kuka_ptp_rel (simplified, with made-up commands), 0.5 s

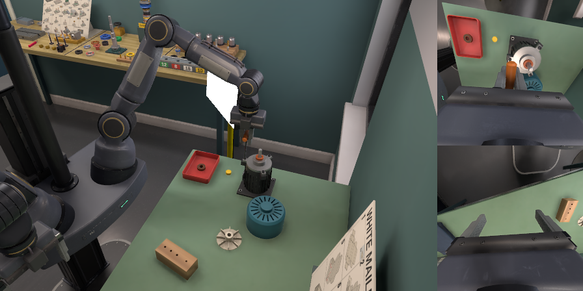R joints 2 -6 -1 117 -22 69 5, 318 -289 1081, 0 0 -100, 0 100 0, 110. L joints 32 20 15 88 -27 69 -84, 443 415 1035, -1 0 -100, 97 26 -1, 15. Torso joints 547. Camera 841 -414 1751, -41 66 -63, 85 52 0

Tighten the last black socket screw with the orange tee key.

R: PTP_REL {A1 0.01, A2 -0.08, A3 -0.01, A4 0.06, A5 0.00, A6 -0.01, A7 -0.02}
L: PTP_REL {A1 2.29, A2 -0.39, A3 3.39, A4 -0.57, A5 -0.92, A6 1.46, A7 -24.75}
L: GRIP(0.0)
